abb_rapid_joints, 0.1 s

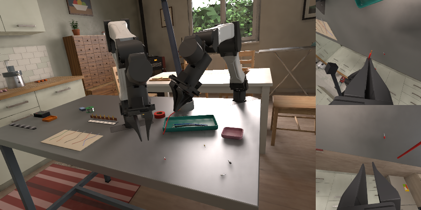R joints 0 3 109 49 94 13, 384 -305 89, 33 -8 -94, 25 97 1, 17. L joints 54 40 56 52 66 7, 308 -167 126, -5 -64 -77, 79 44 -42, 2. Camera 889 -392 346, -92 25 -30, 30 95 -11
T_ROB_R: MoveAbsJ [-0.4,2.7,109.0,48.8,94.5,13.5], vmax, fine, tool0;
T_ROB_R: g_MoveTo 17.3;
T_ROB_L: MoveAbsJ [53.7,40.0,56.1,51.7,65.5,7.4], vmax, fine, tool0;
T_ROB_L: g_MoveTo 1.9;

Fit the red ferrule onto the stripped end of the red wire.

T_ROB_R: MoveAbsJ [5.9,5.9,109.5,43.7,95.8,18.5], vmax, fine, tool0;
T_ROB_L: MoveAbsJ [53.0,34.7,66.8,41.1,66.7,20.9], vmax, fine, tool0;
T_ROB_L: g_MoveTo 0.0;
